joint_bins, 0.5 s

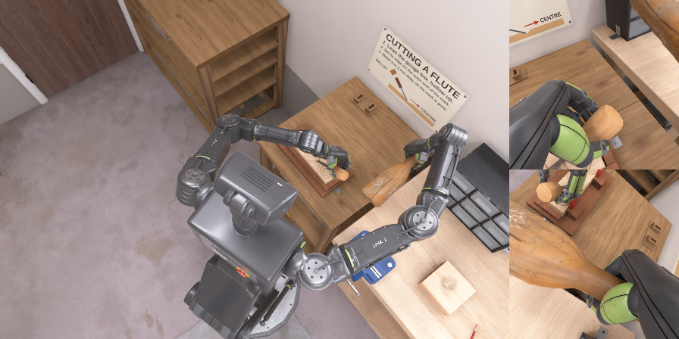R joints 97 34 -90 46 105 -92 -59, 587 -312 1085, -16 -35 -92, 26 89 -38, 0, tips 15 46 121, 22 48 125, 4 42 121, -12 47 122, -27 48 108. L joints 66 19 -74 99 53 -60 61, 471 -102 983, -21 -38 -90, -91 42 3, 32, tips 15 -22 124, 21 -70 125, 4 -68 125, -12 -64 121, -27 -65 109. Torso joints 479. Base. Camera -173 -203 2278, 33 26 -91, 59 -81 -2

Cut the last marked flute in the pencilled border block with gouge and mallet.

128 128 128 128 128 128 128 0 128 128 128 128 128 128 128 128 128 128 128 128 128 128 128 128 129 128 127 129 129 126 45 128 128 128 128 128 128 128 128 128 128 128 128 128 128 128 128 128 128 128
